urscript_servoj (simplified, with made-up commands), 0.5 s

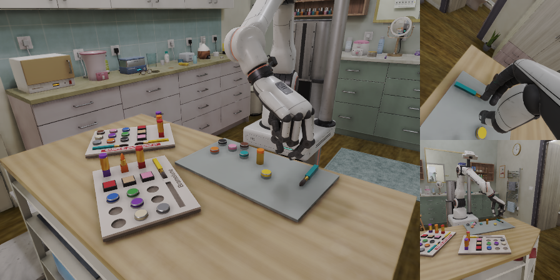R joints -14 6 111 23 69 -112, 490 242 96, -1 -1 -100, 7 100 -1, 21, tips 21 45 177, 33 88 178, 9 88 178, -14 57 94, -31 56 85. Torso joints 423. Base. Camera 1120 524 421, -69 -60 -40, -65 76 -3
servoj([-0.2425, 0.0982, 1.9447, 0.3975, 1.1984, -1.9586])
rq_move(215)
set_thumb([0.021, 0.045, 0.177])
set_index([0.033, 0.088, 0.178])
set_middle([0.009, 0.088, 0.178])
set_ring([-0.014, 0.057, 0.094])
set_little([-0.031, 0.056, 0.085])
set_torso([0.423])
set_base([0.000, 0.000, 0.0000])

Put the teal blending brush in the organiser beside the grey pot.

servoj([-0.3751, 0.1245, 2.0208, 0.4859, 1.0881, -1.9891])
set_little([-0.030, 0.056, 0.085])
